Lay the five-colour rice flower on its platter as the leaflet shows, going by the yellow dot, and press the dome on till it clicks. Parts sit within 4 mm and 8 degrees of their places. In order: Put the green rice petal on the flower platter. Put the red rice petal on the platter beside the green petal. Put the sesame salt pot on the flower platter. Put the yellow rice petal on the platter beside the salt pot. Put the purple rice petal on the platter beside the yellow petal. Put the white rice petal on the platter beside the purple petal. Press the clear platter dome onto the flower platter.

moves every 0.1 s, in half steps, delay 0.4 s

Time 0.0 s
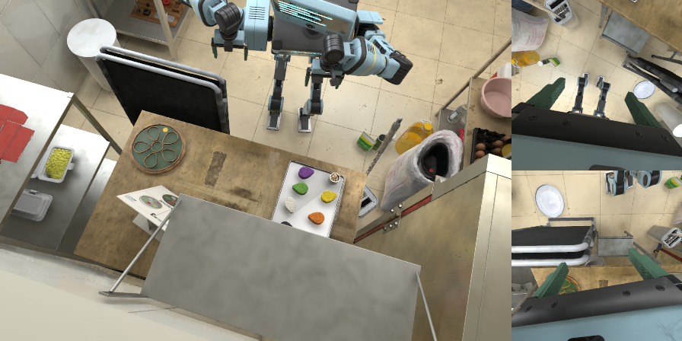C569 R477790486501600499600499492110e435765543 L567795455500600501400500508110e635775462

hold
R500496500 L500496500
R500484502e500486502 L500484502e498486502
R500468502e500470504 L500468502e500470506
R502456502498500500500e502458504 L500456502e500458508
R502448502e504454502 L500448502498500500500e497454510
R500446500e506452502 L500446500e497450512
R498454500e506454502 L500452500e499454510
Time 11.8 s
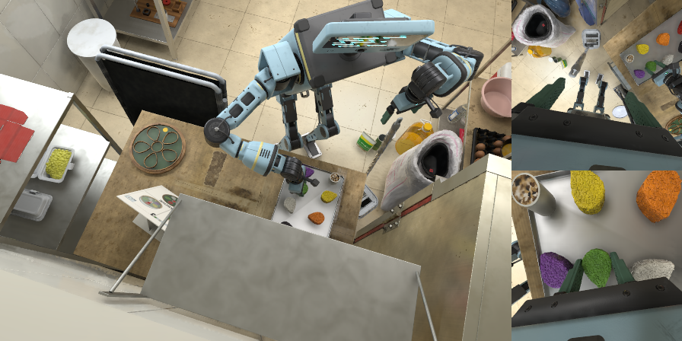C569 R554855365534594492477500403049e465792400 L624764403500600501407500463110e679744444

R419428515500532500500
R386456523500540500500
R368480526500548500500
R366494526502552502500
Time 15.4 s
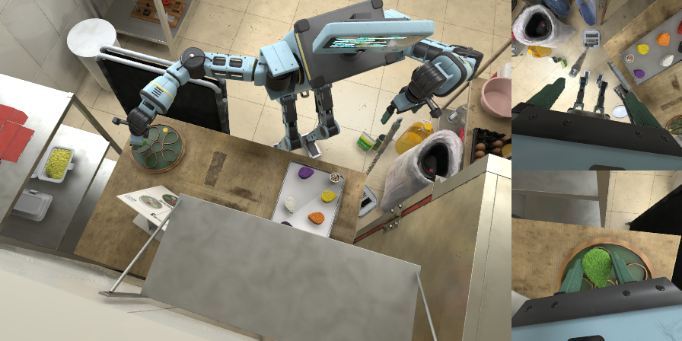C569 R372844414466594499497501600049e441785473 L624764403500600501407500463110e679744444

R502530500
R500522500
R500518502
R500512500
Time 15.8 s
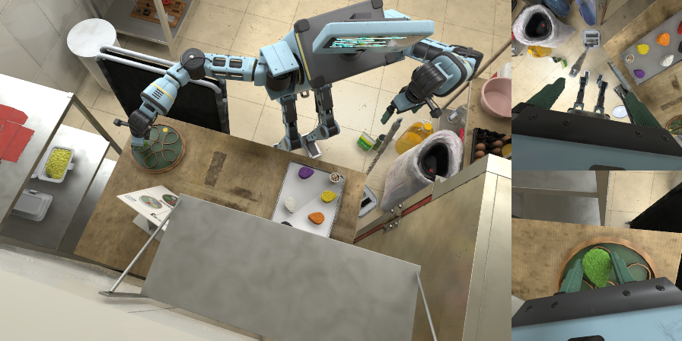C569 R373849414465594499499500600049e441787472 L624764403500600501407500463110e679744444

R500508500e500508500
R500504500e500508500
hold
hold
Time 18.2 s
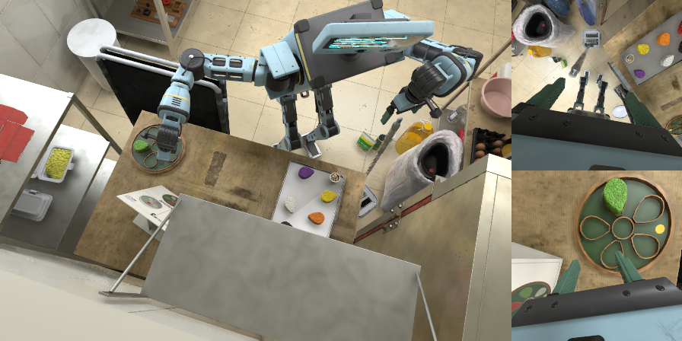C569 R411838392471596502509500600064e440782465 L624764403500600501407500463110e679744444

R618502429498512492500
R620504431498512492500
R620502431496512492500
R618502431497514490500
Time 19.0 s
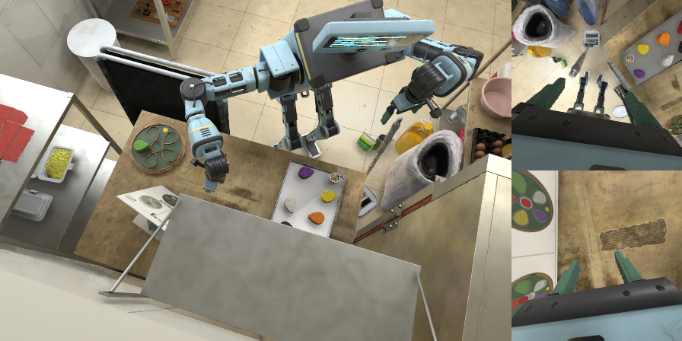C569 R463839363483598505527500596064e446784430 L624764403500600501407500463110e679744444

R618502431496512494500
R618502429496512494500e573498414
R618502429496510494500
R616498429496510494500
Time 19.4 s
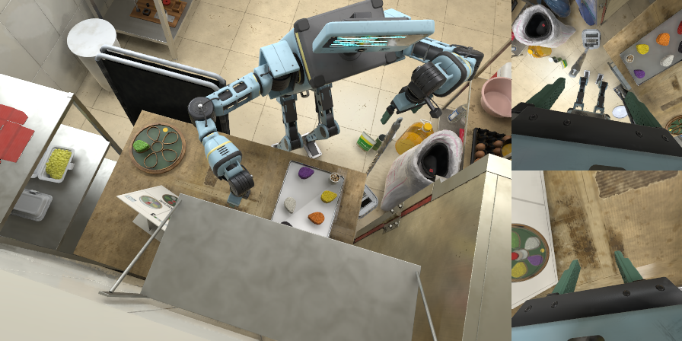C569 R489839348489599504536500593064e457785410 L624764403500600501407500463110e679744444

R618500431496510494500
R616502431494510496500
R616504429494508496500
R612508430496506496500
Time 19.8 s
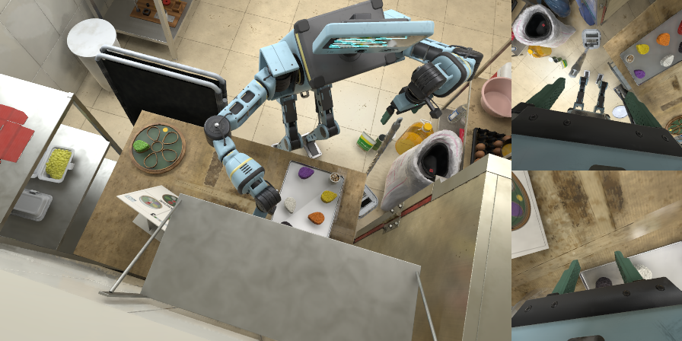C569 R514839333494600503544499590064e475785392 L624764403500600501407500463110e679744444

R598518440496504496500
R579526452496504498500
R546530471
R521528485
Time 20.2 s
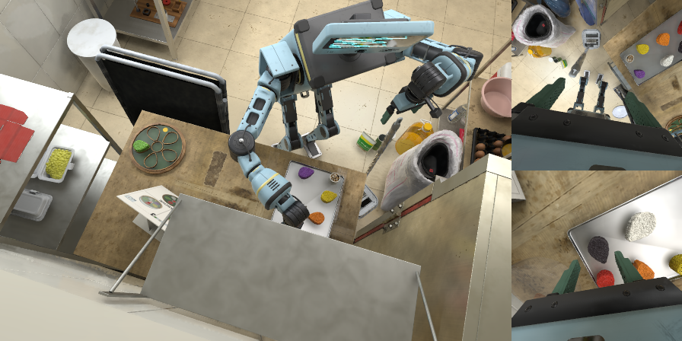C569 R540839319498600502550499587064e500787380 L624764403500600501407500463110e679744443

R502518494
hold
hold
hold
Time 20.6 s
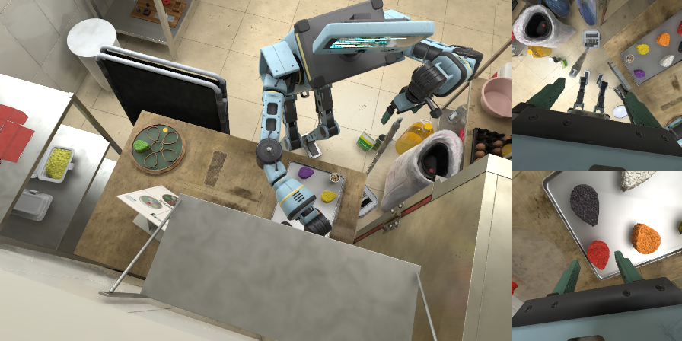C569 R555844311500600501552499585064e516789377 L624764403500600501407500463110e679744443

R500516504
R502532508
R500540506
R500536502
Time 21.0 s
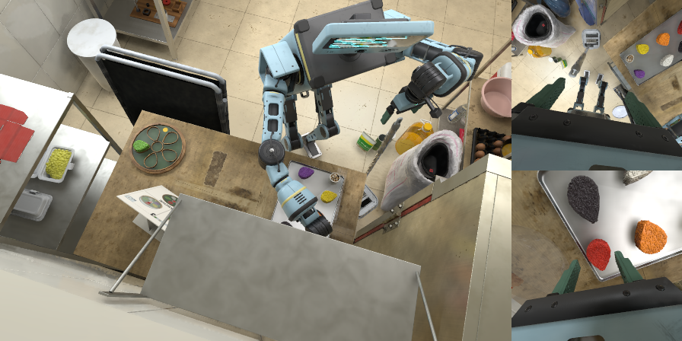C569 R555846310500600500552500585064e516790377 L624764403500600501407500463110e679744443

R500530500
R500522500
R500510500
hold
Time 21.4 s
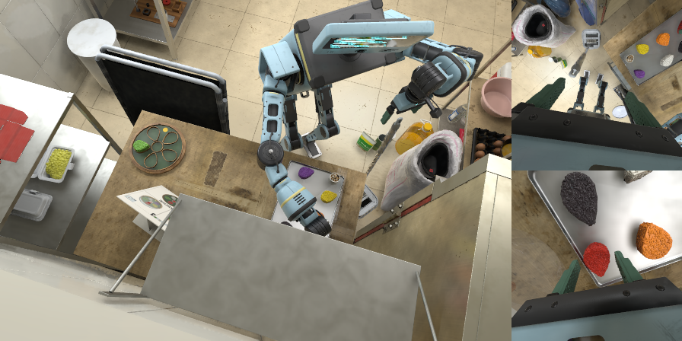C569 R555852311500600500552500585064e515793377 L624764403500600501407500463110e679744443

hold
hold
R500500500500500498480
hold
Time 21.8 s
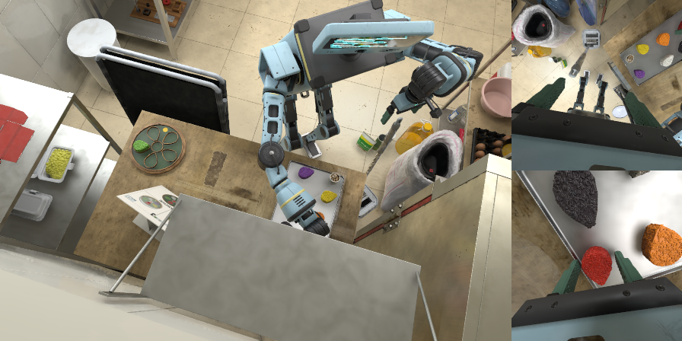C569 R555856311500600500552500585064e515794377 L624764403500600501407500463110e679744443

hold
hold
R500490500
R500474500
R490446505500496500500
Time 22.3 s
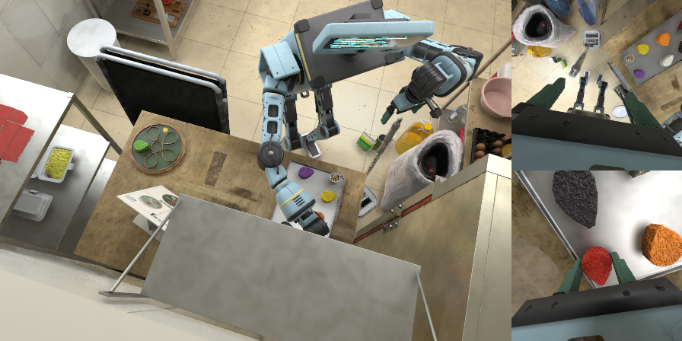C569 R555856311500600500552500585049e515795377 L624764403500600501407500463110e679744443

R471420518500490500500
R444420539500484500500
R414446559502478500500
R394474574502474500500e369484549
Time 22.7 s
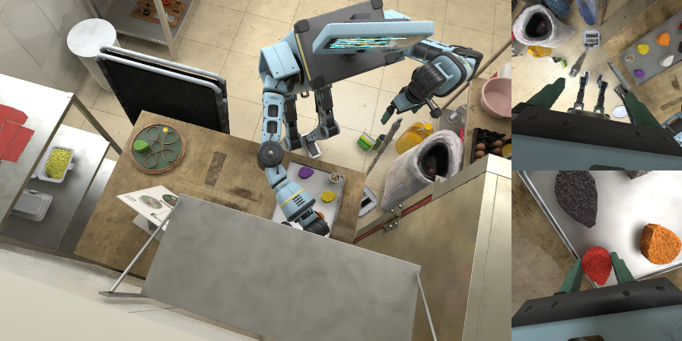C569 R555852312500600500552500585049e513792377 L624764402500600501407500463110e679745443

R385490580502470500500e370490563
R385498580502466500500e380496573
R387500580504464500500e393498578
R387500580504462500500
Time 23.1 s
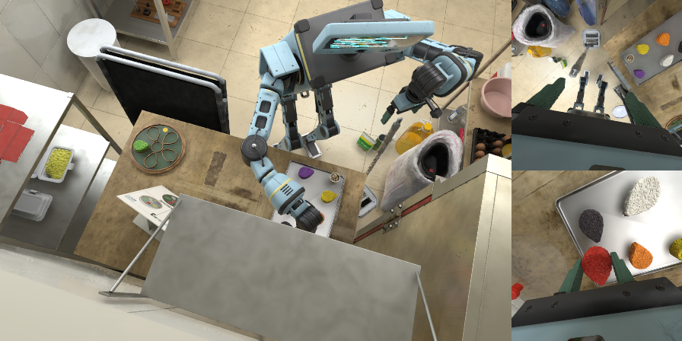C569 R541838321500600500540500592049e490786384 L624764403500600501407500463110e679744444

R385500580502460500500
R385500580502458498500
R385500582502456500500
R387500580502456500500
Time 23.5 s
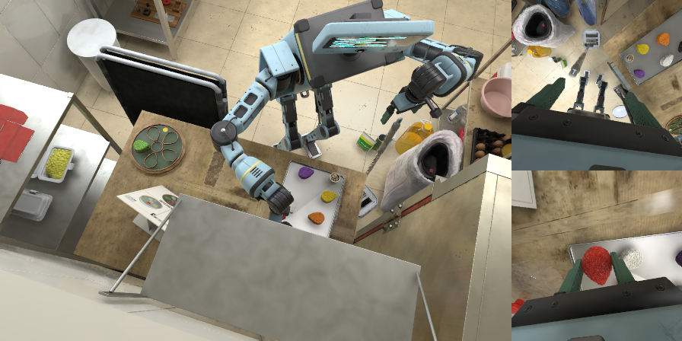C569 R516838337500600500516500599049e466786400 L624764403500600501407500463110e679744443

R387500578502454500500
R385500576502454500500
R385498576502454500500e468494606
R388498574502456500500e476500607
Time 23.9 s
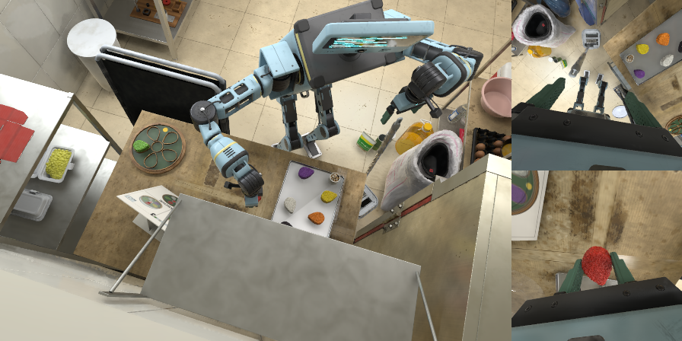C569 R491838354500600500484500599049e449785422 L624764403500600501407500463110e679744443

R386500574500456500500e484502601
R384500573500456500500e493496592
R382500571502456500500e497498580
R382498567502458500500e502498570
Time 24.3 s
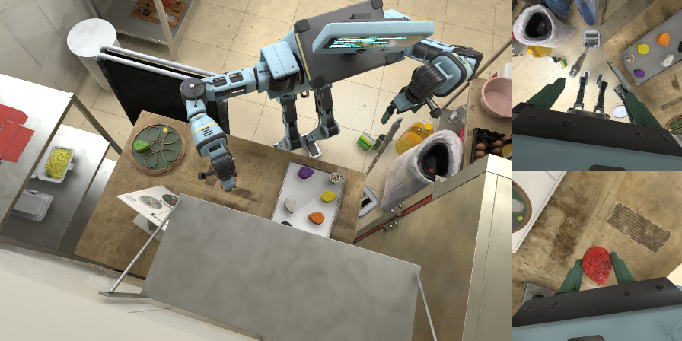C569 R467838369500600500453500588049e441784445 L624764403500600501407500463110e679744444

R380498563500460500500e503498556
R376500561502462502500e504500542
R375498555500466500500e502500526
R373502541502468500500e500498496
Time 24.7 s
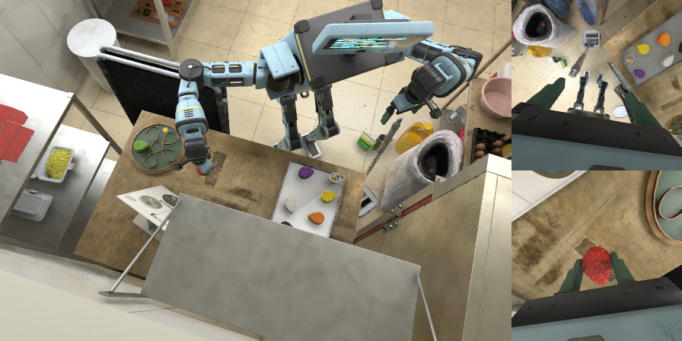C569 R441838384501600500427500568049e440783463 L624764403500600501407500463110e679744444

R373502521500472502500e494502462
R380506503500476502500e495502440
R396518494500480502500e496506426
R424528492502486502500e500512430
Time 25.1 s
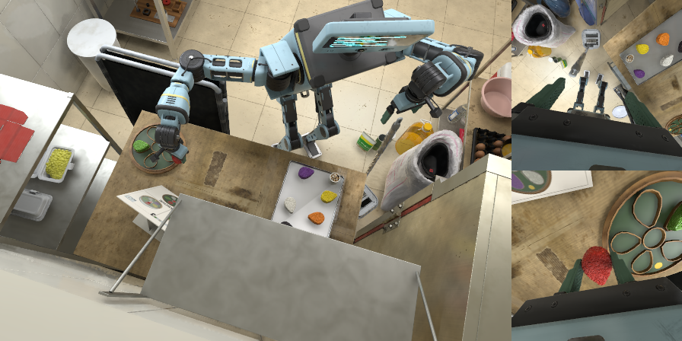C569 R415838397501600500412501547049e441783468 L624764403500600501407500463110e679744444

R458530492502492502500e503510454
R482522495500496502500
R496512496500498502500
hold
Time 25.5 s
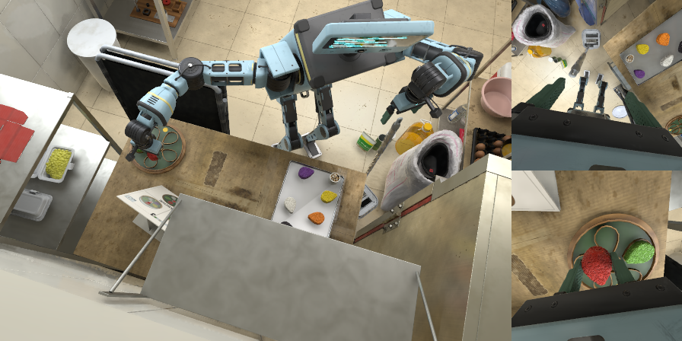C569 R391841397501600500405501532049e440785455 L624764403500600501407500463110e679744444

hold
R500498500
R500506500
R502524498500502500500
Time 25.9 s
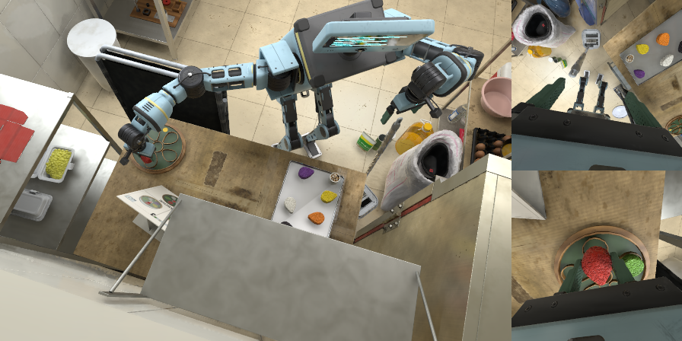C569 R387845396500600500404500530049e441786452 L624764403500600501407500463110e679744444

R504534496
R502532496
R500524498
R500518500
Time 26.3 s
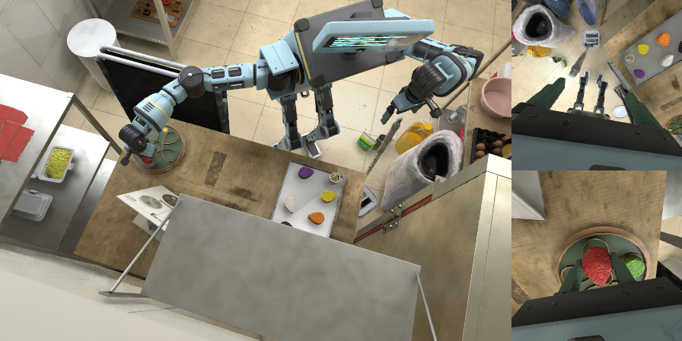C569 R387847396500600500405500530049e441786452 L624764403500600501407500463110e679744444

R500514502
R500512500
R500508500
hold
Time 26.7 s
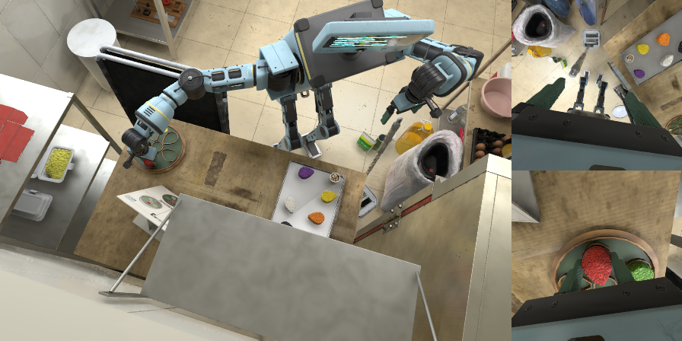C569 R388853396500600500405500531049e441787451 L624764403500600501407500463110e679744444

hold
R500502500500500500511
hold
hold
hold
